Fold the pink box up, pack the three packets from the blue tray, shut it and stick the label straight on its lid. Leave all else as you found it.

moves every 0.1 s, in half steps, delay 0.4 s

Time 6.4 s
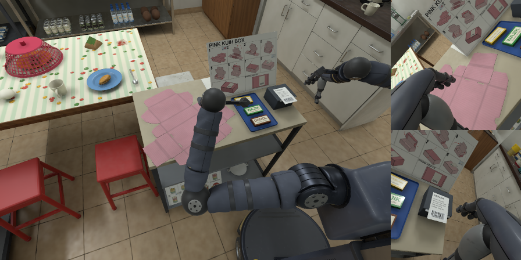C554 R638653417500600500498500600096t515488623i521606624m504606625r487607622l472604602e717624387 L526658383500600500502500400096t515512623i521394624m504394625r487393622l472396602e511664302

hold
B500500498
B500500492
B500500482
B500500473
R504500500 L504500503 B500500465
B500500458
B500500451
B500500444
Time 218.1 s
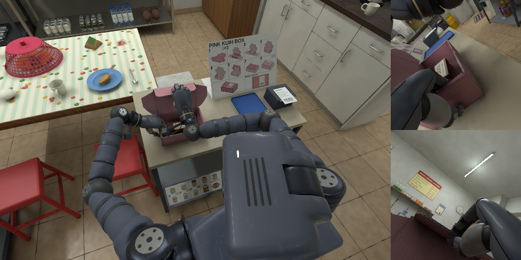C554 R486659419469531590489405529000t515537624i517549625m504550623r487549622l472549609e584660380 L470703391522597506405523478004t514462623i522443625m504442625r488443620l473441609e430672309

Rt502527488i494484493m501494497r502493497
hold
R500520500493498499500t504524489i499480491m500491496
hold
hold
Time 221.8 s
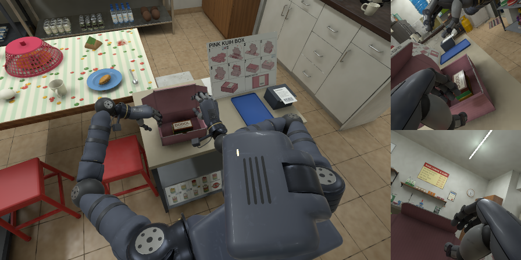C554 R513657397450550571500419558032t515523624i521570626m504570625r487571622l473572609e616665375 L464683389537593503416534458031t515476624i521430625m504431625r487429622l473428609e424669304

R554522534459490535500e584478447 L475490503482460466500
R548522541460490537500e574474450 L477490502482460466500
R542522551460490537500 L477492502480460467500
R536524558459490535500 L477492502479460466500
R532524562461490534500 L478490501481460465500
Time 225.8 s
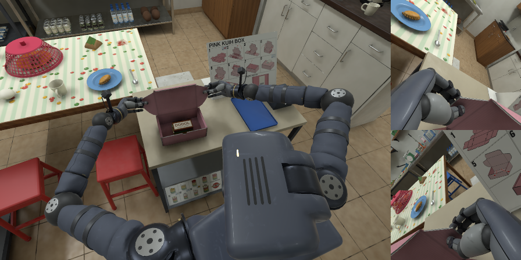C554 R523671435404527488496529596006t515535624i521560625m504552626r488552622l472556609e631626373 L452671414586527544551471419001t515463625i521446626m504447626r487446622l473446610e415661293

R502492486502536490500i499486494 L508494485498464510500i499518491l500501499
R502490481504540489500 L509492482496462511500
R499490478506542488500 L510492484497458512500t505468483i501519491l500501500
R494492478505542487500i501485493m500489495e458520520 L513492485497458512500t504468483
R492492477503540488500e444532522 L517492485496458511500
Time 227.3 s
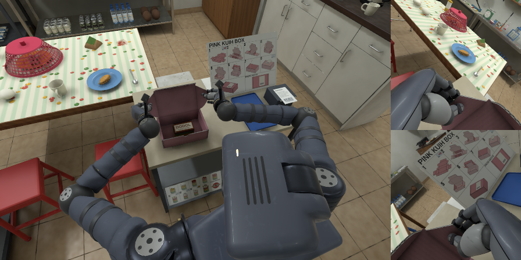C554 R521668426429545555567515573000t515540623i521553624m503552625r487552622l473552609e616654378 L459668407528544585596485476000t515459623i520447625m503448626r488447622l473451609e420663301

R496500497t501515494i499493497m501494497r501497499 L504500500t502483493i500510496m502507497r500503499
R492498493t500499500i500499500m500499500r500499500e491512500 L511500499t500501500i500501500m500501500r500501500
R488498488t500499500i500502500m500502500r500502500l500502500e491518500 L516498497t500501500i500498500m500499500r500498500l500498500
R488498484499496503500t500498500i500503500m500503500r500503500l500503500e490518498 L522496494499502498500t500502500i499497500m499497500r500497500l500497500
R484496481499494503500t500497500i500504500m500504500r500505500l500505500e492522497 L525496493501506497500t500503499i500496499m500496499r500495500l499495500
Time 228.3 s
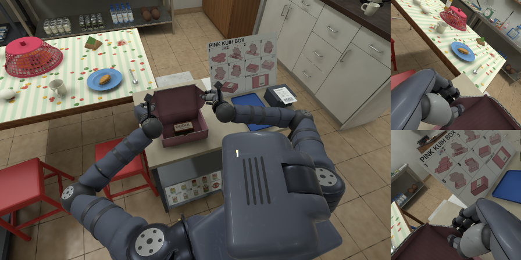C554 R518668422427544553564517575006t515537623i521558624m502557626r488556622l473556609e614660377 L464667405531544584595483474006t515463623i521442625m502443626r488443622l472447609e421664302

R473500489498488505500i500513499m502506501r500510499l501508499 L529498506503512496500i500479497m502491500r500488500l501489499
R472500491500488504500i500493501m501495502r500506499l501503499 L527500510503510496500i500496500m501501502r500494500l501496499
R472500493499490503500i500487503m500491503 L525500510500510496500i500509503m500506503
R474502497499490503500i500489502m500492501 L523502511500510496500i500513503m500508502r500501500
R477504498499492503500i500491501m500492501r500498501 L520504510501510497500i500509502m500508502r500503500
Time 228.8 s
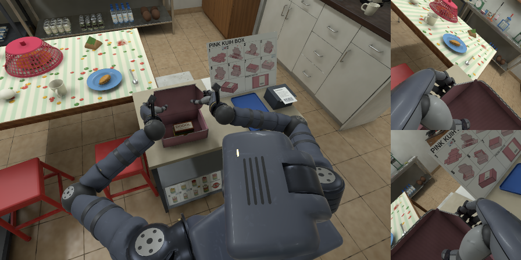C554 R512667417422543545556519580070t515509624i521596623m503593623r487585622l472586610e612665376 L471667404541543581591481464066t515490625i521408624m503411623r487414622l471415610e421664302

R481502498499492503500i500492501m500493500 L515504508i500506501m500508501r500504500
R502498495499492503500i500494500r500497500 L501500497501506497500i500502500m500507500
R532494492499490503500e547494491 L480494476501510497500
R557494495498484505500m500501500r500499500e586484481 L456494463500518496500e452478432
R571496506496472506500m500503500e616476465 L437496465499528494500e443466407
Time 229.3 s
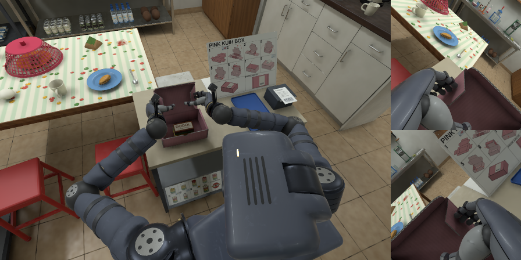C554 R506667415417541538549521585067t515506624i521589625m504588625r487590621l473589609e609666376 L478666407549540577587479456067t515493624i521411625m504411626r488410622l472411609e422665304

R573502523495464498500i500501500e615460461 L428500479495536498500m500499499
R563506541493460486500i500503500 L424506498486540507500m500497499
R552508555491460476500 L425510515478540515500m500496500
R546510560490460469500 L428510525476540520500
R533514566493462475500i500501500 L437514536479538517500
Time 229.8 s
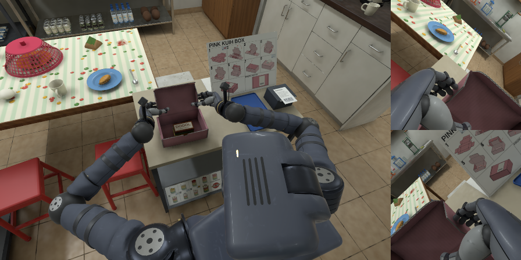C554 R517666415410539521532525592063t515507624i521583625m504586625r487587622l473589609e631661370 L469666400563539567577475442063t515493624i521413625m504417626r488413622l472411609e412659287

R516520576495468485500 L449520555486534509500
R497524570497478493500 L465522561495524504500
R482518551499488498500 L487518552499510503500
R481510525 L501512530
R490502507 L503502512500500500500
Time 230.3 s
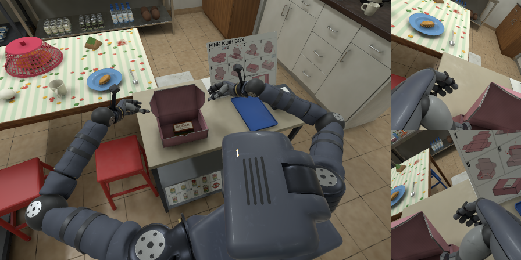C554 R530670429419557486503528596065t515507624i521586625m504587625r487587622l473589609e634651371 L450669405575557533556471422065t515493624i521413625m504413625r488413622l472411609e413650294

hold
hold
hold
R492502488487502495500t500505500i500495500m500495500r500495500l499494500 L514502498488500497500t500494501i500506501m500505500r500505500l500503500
R482504475477502493500 L531502496477502493500
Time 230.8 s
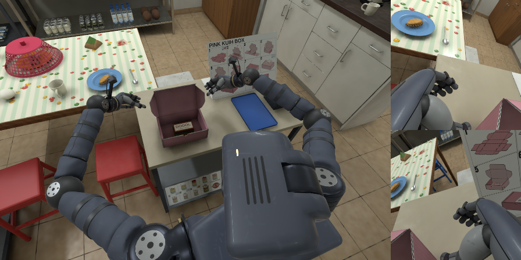C554 R527673439421558479496529596065t515507624i521586625m504587625r487587622l473589609e627652374 L447673414577558526550470418065t515493624i521413625m504413625r488413622l472411609e417652302

R475500474483498497500t500505500i500495500m500495500r500495500l500494500 L537500498484506494500t500494500i500505500m500505500r500505500l500503500
R473498480492494502500t500505500i500495500m500495500r500495500l500494500 L537498498494508496500t500496500i500504500m500505500r500505500l500504500
R473494480497492504500t500504500i500495500m500495500r500495500l500494500 L534494497500508496500t500497500i500505500m500505500r500505500l500504500
R475494479499490503500t500504500i500495500m500495500r500495500l500494500 L533492495503508496500t500497500i500505500m500505500r500505500l500504500
R473494480499490503500t500504500i500495500m500495500r500495500l500494500 L534494497501508497500t501496500i500506500m500505500r500505500l500503500e503494505
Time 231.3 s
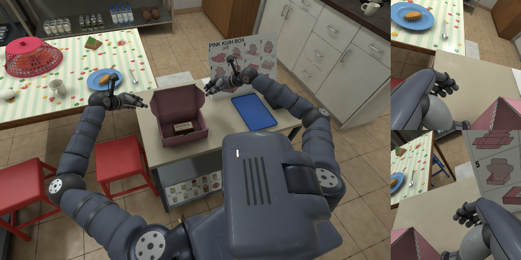C554 R524674435423558474498539592057t515510624i521582625m504582625r487583622l472583609e624651376 L452673414579558520548461421055t515488625i521418626m504417625r488417622l473414609e419650306

R470496483500492504500t501504500i500495500m500495500r500495500l500494500e484496508 L534496502500508496500t501496500i500506500m500505500r500505500l500504500
R472496487500492504500t501504500i500495500m500495500r500495500l500495500 L533498504500508496500t501496500i501506500m500505500r500505500
R473498489499492503500t501504500i500495500m500495500r500495500l500495500 L529500506501508497500t501496500i501506500m500505500r500505500l500503500
R472500493497492504500t501504500i500495500m500495500r500495500l500495500 L527500510503508496500t501496500i500506500m500505500r500505500l500504500
R474502497498492505500t501504500i500495500m500495500r500495500l500495500 L523502511502508495500t501496500i500506500m500505500r500505500
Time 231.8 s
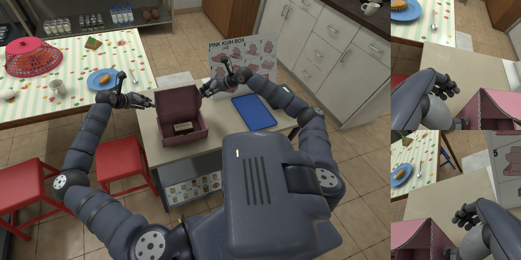C554 R517672430424555467490541591044t514517624i521576625m504576625r487577622l473575609e621652377 L460672413582555514541459418044t514483624i520425626m504424625r488423622l473419609e420650307

R478504501500492504500t501504500i500495500m500495500r500495500l500495500 L519504511500508496500t501496500i500506500m500505500r500505500l500504500
R482504500499492503500t501499500i500495500m500495500r500495500l500495500 L514504511501508497500t501501500i500506500m500505500r500505500l500504500
R486504502499494503500i500495500m500495500r500495500l500495500 L511504510501506497500m500506500r500505500l500504500
R488504503499496503500i500495500m500495500r500495500l500495500 L509504509501506497500i500500499m500506499r500505500l500504500
R491502504499496503500i500495500m500495500r500495500l500495500 L506502508m500506499r500505500l500505500
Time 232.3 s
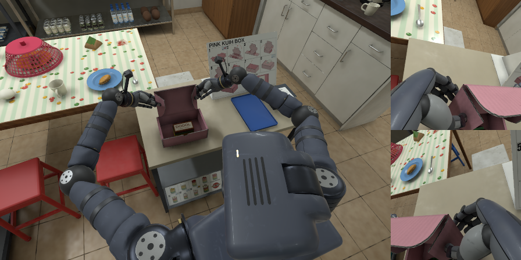C554 R510672427425552460481541589030t514523624i521568625m504568625r487569622l473567609e616653379 L468672415585552508533459415029t514477624i521434626m504432626r488431622l473425609e423651311

R494502505i500495500m500495500r500494500l500495500 L505502506500504500500m500505500r500505500l500505500
R495502503500498500500i500495500m500495500r500494500l500495500 L504502505t502491499i500505499m500501500r500506500l500510500
R496502500i500494500m500494500r500494500l500495500 Lt503477494i499513497m500503498l500510500
Rt501503501i500497500m500499500r500499500l500498500 Lt504465488i499518494m500506496r500504498
Rt502517497i500494497m500497498r500497499 Lt504468487i499516493m500507496r501506497
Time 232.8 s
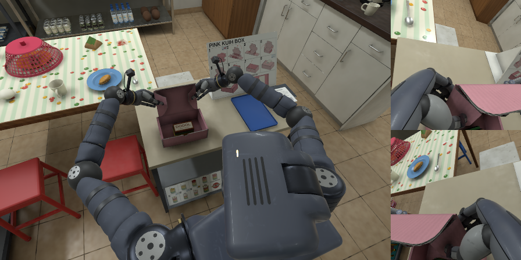C554 R507673428426550455475542587024t514521624i521560625m504560626r487561622l473559609e612654379 L470672417587550503527459413024t514478624i521438625m504440625r488439622l473431610e426653315

Rt504532491i499489494m500495496r501496498 Lt502485495i499513495m500506498r501507497l500503500
Rt505538485i499484491m500491495r501494498 Lt501489497i499513496r501505498l500504500
Rt503527489i499484492m500491495r501494497 Lt501485495i499514495m501506499r501505498
Rt502524490i498482492m501489496l500496500 Lt502480492i500515494m501506498r500505498
Rr501494497 Lt502480492i500514494r500504499
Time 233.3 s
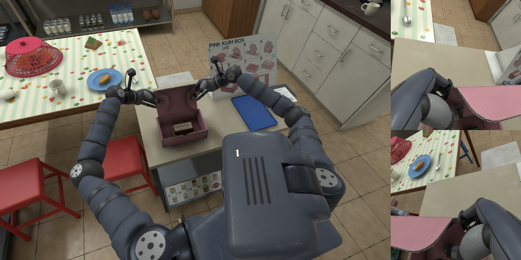C554 R506673428426550454474542587018t514522625i521555626m504556625r487556622l473554609e611654380 L471673418587550502526459413002t515462621i521446624m504444623r487444621l473443610e427653316

Rt502526489i497481492m501489496r501495498l500496500 L500500500t501484494i499511495m500504498r500503499
R502496499t502524490i496483493 Lt500485494i497510495m500503498
Rt501519493i497486494m500492496r500497499 Lr500503499
Rt502523491i498484493m501491496 Lt501482492i499512494m500504497r500504499
Rt501522492i498485493m501492496 Lt502478490i499514493m500505497r501504498
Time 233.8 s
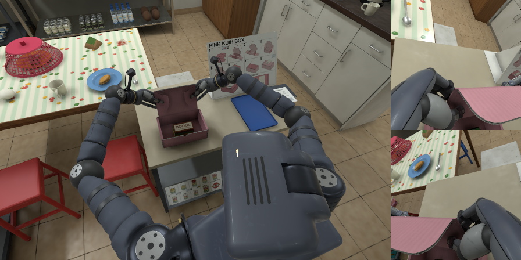C554 R506673428426550455474541587001t516535622i523550624m505552624r488552620l472551609e611654380 L471673418587550502526459413002t516464622i523448624m505447624r488447621l473446610e427653316

Rt500519493i497487494m501493496 Lt503475489i499515492m500506497r501505498
hold
R501498497504500500500t502521492i501486493 L498498496504498500500t503473488i499519492m501509497l499503500
R501496493511500504500t503524490i502484492m500492496 L498496492512498501500
R503494488519498507500t503523491i502485493 L500494487520498506500m500510496l500503500
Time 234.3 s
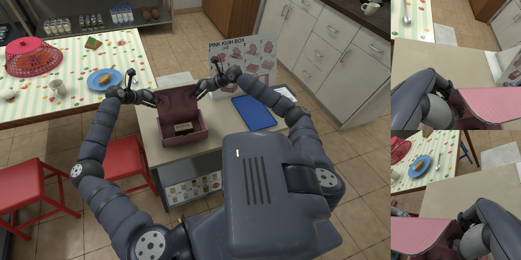C554 R506673428426550455474541587002t515534623i522550625m504550625r488551620l473549609e611654380 L471673418587550502526459413002t515464622i520448624m504447623r487447621l473446610e427653316

R504490485528498509500t501519493i499487494m500493497 L503492483527498510500t501475490i497517492m500508497
R503490483533498509500 L504492480531498510500t500481493i497513494m500506497r500503499
R504494480534498511500r500499500 L505496478534498511500t500480492i497514493
R504496480535498512500 L505498478536498512500t500481493i497513494
R504498480536498512500 L505500478536500512500t501478491i499516492m500507496
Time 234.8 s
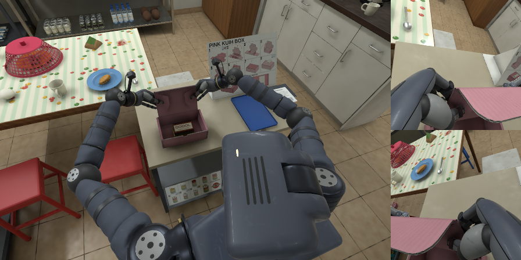C554 R506672427425552459472531591001t514533623i520550625m503550624r488551620l473549609e616656378 L471672417585552509528470409001t516464623i523449625m504448624r488448621l472450610e423655310

R504500480536498512500e532514483 L504502476536500510500t501475489i499518491m500508496r501503499e481514456
R503502479535498512500 L504506476536498510500t502472487i501520489m501509495e484516457
R505506478535498512500 L505510478535498512500i501521489
R504510480535498512500t499521492i498485493 L506512480535498512500t501471487i500523489m501510495l500501500
R503514483535498512500t499524490i498483491m501493496r500499500 L504516480534498511500r500501500
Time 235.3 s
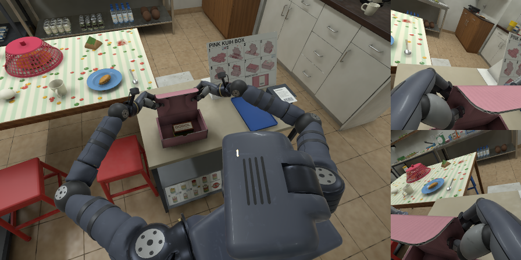C554 R507671423420555476469496595001t515533623i521550625m503549625r488550620l473549609e625660374 L472671412579554528530504405001t515464623i518448625m504448624r488449620l473450610e417660298

R501516484536498510500t499527488i497481490 L505518482534498511500
R500520487536498510500t499529487i496480490m501493496 L504524485535498512500
R499526489535498512500t498528487i497479489r500498500 L505528487535498512500
R500532491535498512500 L503532488533496513500t498473488i497525487m501511494r500502500
R499536494534500511500 L504536489533496513500
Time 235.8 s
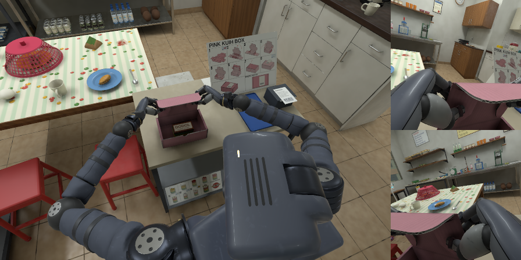C554 R509672417414550493470461587001t517534623i523551625m503548624r488549620l473549609e630670367 L473672406573550547530539413000t517463623i521447626m504449625r488450621l473451610e416668288

R496536497531500510500t498527488m503491495r501498499 L501536493532498511500
R497534499529498511500 L500534496529498511500
R497528499524500509500 L501530497524498509500i497523488m499511493r500504499
R498524501516500506500m497493496r500496498 L503524501516498506500
R499516503508500503500 L501516502509498505500t499470486i497521489r501505498
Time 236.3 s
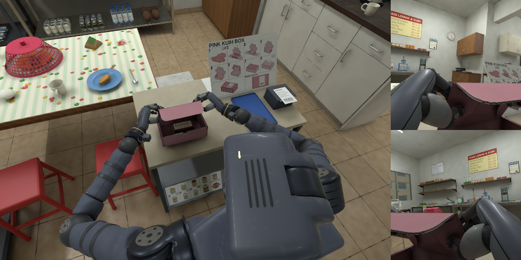C554 R510675414408540506475431568000t516535623i521551625m502549624r488548621l473549609e629686357 L475675401566539564525569432001t517464623i522448626m506449625r488449622l473451610e421682281

R497512504503500501500i498481490
Rm500491495r501494497
hold
L499508507497500499500
hold
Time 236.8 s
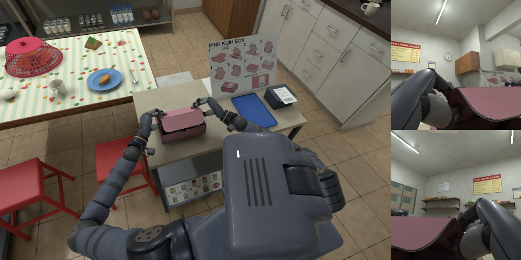C554 R510679413406532512479419555001t514534623i521550625m505550625r487549621l473549609e627691354 L475679400563532571521581445001t515465624i521449625m507449624r487449622l473451610e423686279

hold
L496506502497500499500t499484495i499511496m498506497r500503499
L490504498495502498500t500501500i500501500m500501500r500501500
L476502496t500502500i500499500m501499500r500499500l500498500
L462498494t500502499i500497499m502498499r500497500l500497500
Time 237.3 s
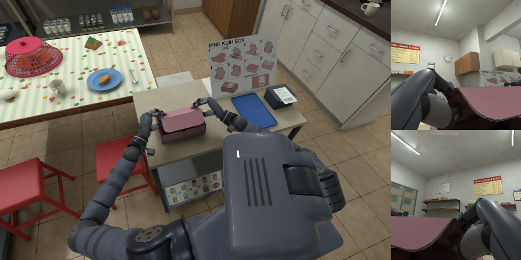C554 R510679412406531512479418554001t514534623i520550625m504550625r487549621l473549609e627691354 L475679400563531571520582446001t515465624i521449625m507449624r488449622l473451610e423686279

Rt499528488r502493496 L455496493t500503499i500496499m501496499r500495500l500495500
L455492493t500506500i500488500m500490500r501492499l500488500
L459490493496498502500t500515500i499483500m499486500r501484499l500477500
L464486490492494506500t500521501i499475501m499477501r500474499l499473500
L475474485480486514500t500520500i499476500m498476501r500478500l499477500
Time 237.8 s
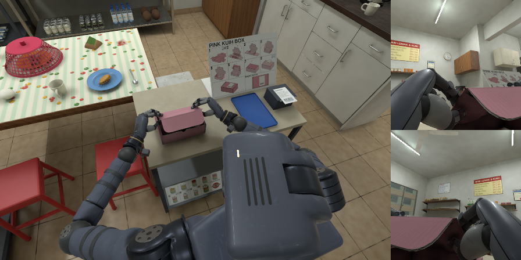C554 R509678413406531512479418554001t514534623i520550625m504550625r487549621l473549609e627691354 L469678398564532569520580444008t515470624i522446625m508446624r487446622l473448610e419680277

L485464483470480521500t500511500m498482501l501486500
L498460481464478526500m498490500r500491500e506514484
L508462483460474528500l500496499e506510513
L528466489458472529500e507504548
L551474496460472528500m499500500e518500589
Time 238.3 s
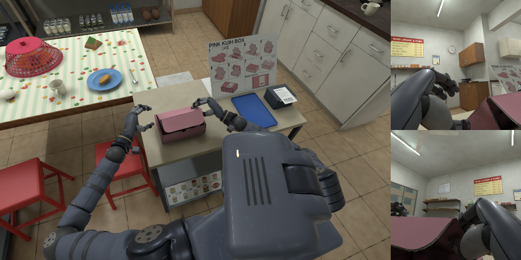C554 R509679413406531511479418554001t514534623i520550625m504550625r488549621l473549609e627691354 L460674395556544570519575437058t515491624i521418626m506419625r488419622l472417610e415674272

L579484503460474528500l499496499e537500626
L599492509462476527500e559490653
L609496511462476527500
L609498511462476527500l500499500
L605502512467478524500
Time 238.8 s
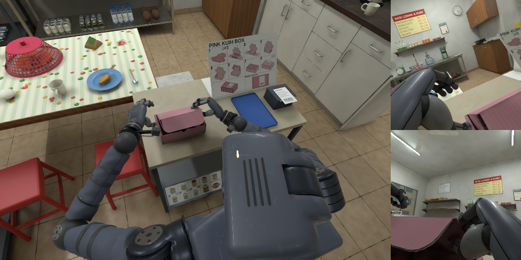C554 R509679413406531511479418554001t514534623i520550625m504550625r488549621l473549609e627691354 L470666391522581555521551416065t515493624i521413625m504413625r488413622l473414610e420676288

L595512515474482521500
L573522514484490512500e573478561
L549524515e535486528
L522516509e511494510
Rt499527488i499482491m501492496r501492496 Le501498502
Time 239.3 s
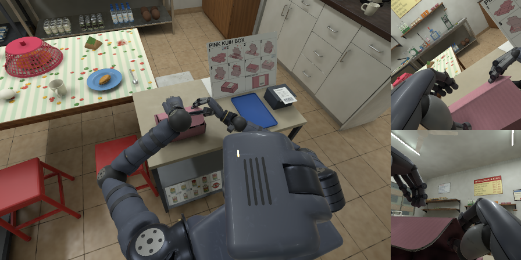C554 R509679413406531511479418554001t514534623i520550625m504550625r488549621l473549609e627691354 L498666393493595529530530409065t515493624i521413625m504413625r488413622l472410609e445668326

hold
L498502501
hold
Rm500493496r503491495
hold
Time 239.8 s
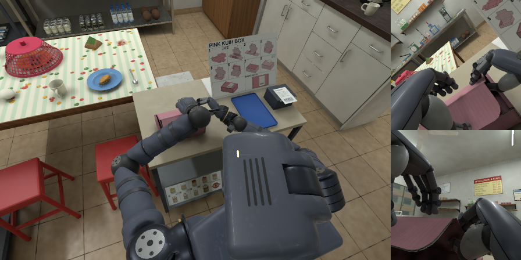C554 R509679413406531511479418554001t514534623i520550625m504550625r487549621l473549609e627691354 L504669395491596526531528409065t515493624i521413625m504413625r488413622l472410609e450666330

L499502503
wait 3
L496514511495500498500e494490501
L496526520492500497500e489484501
L493530523497500499500e489494496
L492532521e495508494
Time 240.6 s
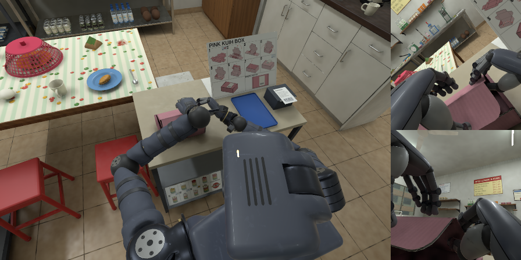C554 R509679413406531511479418554001t514534623i521550625m504550625r488549621l473549609e627691354 L504670395491596526531528409065t515493624i521413625m504413625r488413622l472410609e450666330

L491530524497500499500e500510496
L492526526492500497500e504504500
L491520524487500495500
L492516521487500495500t500499501
L493512519487500495500
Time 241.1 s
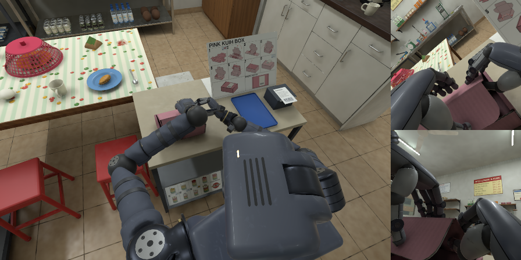C554 R509679412406532511479418554001t514534623i521549625m504550625r488549621l473549609e627691354 L502677400492597522531524408065t515494624i521413625m504413625r488413622l472410609e448665329

L494510516489500496500t500497501
L496506511495500498500
Li500502500m500501500r500506500l500507500
Lt500490500i500505500m500503500
Lt501484499i500508500m500504499
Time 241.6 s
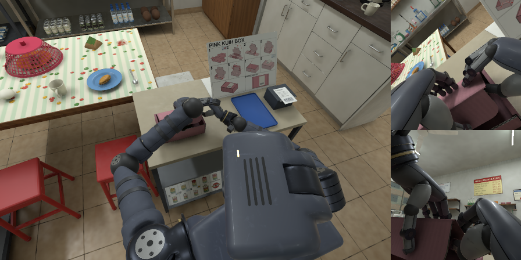C554 R509679413406532512479418554001t514533623i521549625m504550625r488549621l473549609e626691354 L501681405497599510532511406068t515496625i521413625m504413625r488413622l472410609e450664330

R500506504497502499500t498521493i499487494m500495498r501493496 Lt501483499
R505506502500504500500t499507498i500496498m500498499r500498499 Lt501486500i500505500
R512508501503506501500t500499500i500501500m500501500r500501500l500501500 Lt501493500i500502500m500501500
R518506505t500498500i500502500m500502500r500502500l500503500 Lt501494500
R527502510500502500500t500496499i500502499m500502499r500502499l500504500 Lt501495500i500501500
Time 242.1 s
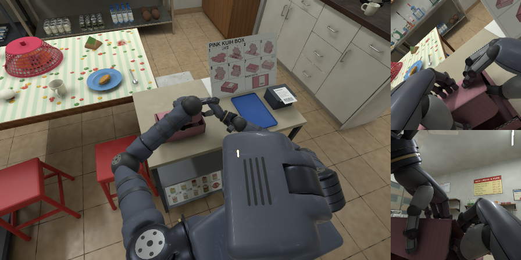C554 R509679413406532512479418554001t513533623i521549625m504550625r488549621l473549609e626691354 L501681406497599510532510406065t515495624i521416625m504414625r488418622l473418609e451664330

R535498517500502500500t500496500i499502499m500503499r500503500l500505500 Lt500496500i499500500
R538494520t501489500i500516499m500515499r499516500l498518500 Lt500497500m500500501
R539492521t502480501i499522500m500525500r500525501l499522501 Lt501498500
R538492520t501480501i500524501m500526501l500526500 Lt501498500i500499500m500499500
R543490515t501489501i500517501r501512500l501515500 Lt501498500
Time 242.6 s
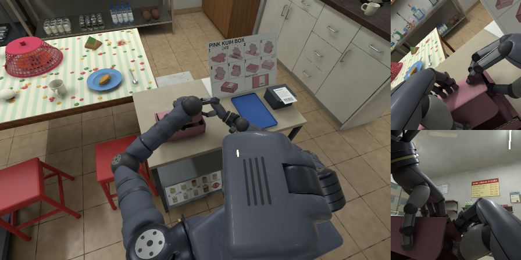C554 R514679414406531515481417553010t513529623i521554625m504554625r488553621l473552609e628692352 L501681406497599510532511406065t515495624i521416625m504414625r488418622l472417609e450664330

R553486510t500498500m500507500r500509500l501510499 Lt501498500
R571478506t500502500l500505499
R587470501t500502500 Lt500499500
R595466500498502496500 L499506498505500502500
R596468497496506491500 L500510496511502504500
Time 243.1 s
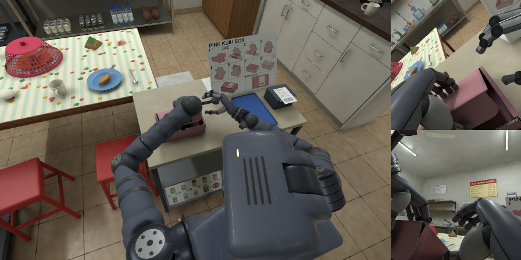C554 R525677418406531515482417553058t515508624i521581626m504582626r488578622l472581610e636685352 L501681406497599510532510406067t515496624i521414625m504414625r488418622l472417609e450664330

R588470494491510485500 L499512494512502503500
R578472492487516477500 L501512493512502503500
R564476490487518473500 L502514490511500504500
R549482488487516473500 L505512487t500497500
R536488492488514479500 L503510488t500496501i500502500m500502500r499500500
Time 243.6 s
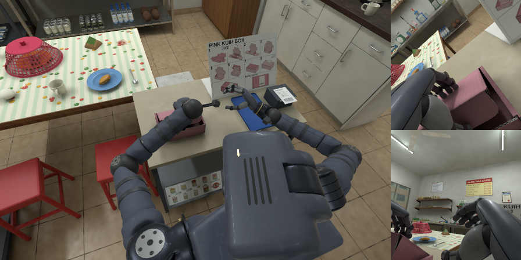C554 R552668418409538518479421557057t515511624i521583626m504583625r488583622l472585609e658665343 L501682405495599516531517406068t515497624i521414625m504413625r488418622l472417609e449666329

R528492493490512483500 L502508490497500499500t500492501i500505500m500504500r500501500
R524494495492510484500 L501510493495500498500t500491501
R519492498493510486500 L501508493495500498500m500505500
R515492499495512489500e508494485 Li500505500m500506500
R517494494495508489500e507518481 Lt499495500
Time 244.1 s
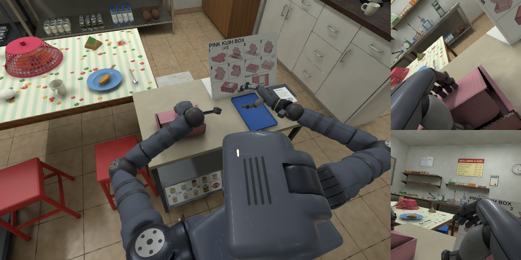C554 R566664416423558525472433569057t515511624i521583626m504583625r488584622l472585609e668646335 L502684403493598521530522407069t515496624i521413625m504411625r487416622l472417609e448668327

R521496492494506487500
R523494492494506487500
R529494495493510486500
R547494498492514479500
R568496499493516477500
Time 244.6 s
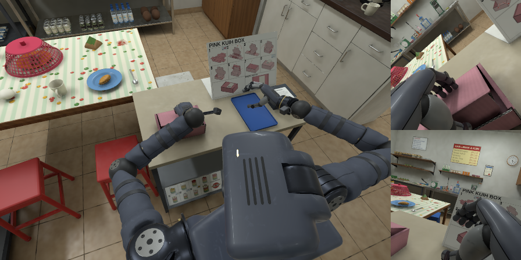C554 R571663415433569527470441575057t515511624i521583626m504583625r488584622l472585609e670644331 L502685402494598520530521407067t515494625i521413625m504411625r488417622l472417609e448669327

R587504506498516481500
R596514512503512488500 Lr500502500
R598522520512506497500
R598526525517502503500e491552453
R599528526518500505500
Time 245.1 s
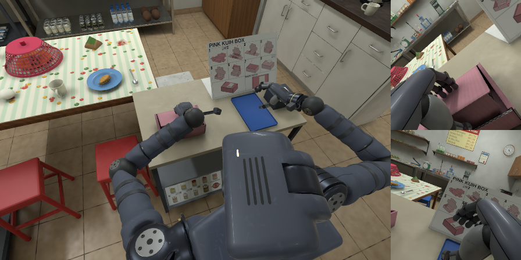C554 R587663415449580531471450582057t515511624i521583626m504583625r488584622l472585609e671657322 L502685402494598520530521407067t515494625i521414625m504411625r488417622l472417609e448669327

R598528525518500505500
R596528525518500505500
R596530525518500505500
R594528526518500505500
R586526523517500503500
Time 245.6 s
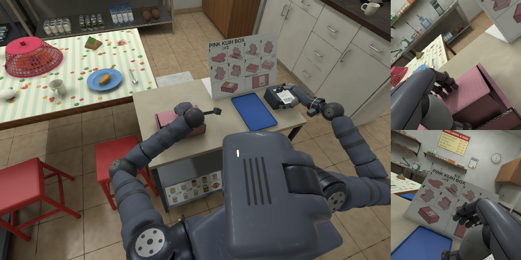C554 R612669421449575542474440576057t515511624i521583626m504583625r488584622l472585609e669669312 L502685402494598520530521407067t515494625i521414625m504411625r488417622l472417609e448669327

R568520517512500503500
R545514512510500502500e489512514
R520506506e496502506
R505502502
hold
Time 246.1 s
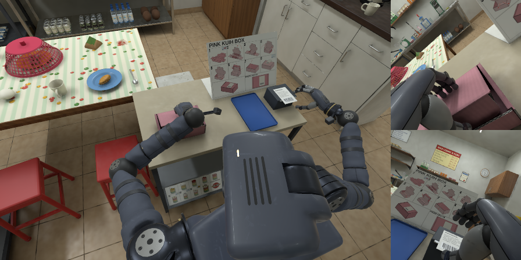C554 R638676428445564553478427565057t515511624i521583626m504583625r488584622l472585609e658686314 L502685402494598520530521407067t515494625i521414625m504411625r488417622l472417609e448669327

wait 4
R498500501
hold
hold
R497520499506500504500 L504504489
R495540498513500505500 L506504480495502498500
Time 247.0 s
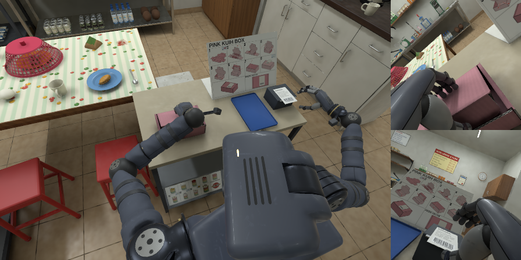C554 R641677429445563555478426563057t515511624i521583626m504583625r488584622l472585609e658687315 L502685402494598520530521407067t515494625i521414625m504411625r488417622l472417609e448669327

R492544497516500506500 L506506480
R493536499513500505500 L505508482492502497500
R496522500508500503500 L504514489488502497500t501494500m500504500
L501518497485500496500t501493500i500504500m500505500
L500520500484500494500r500501500
L498520501484500494500e502496504
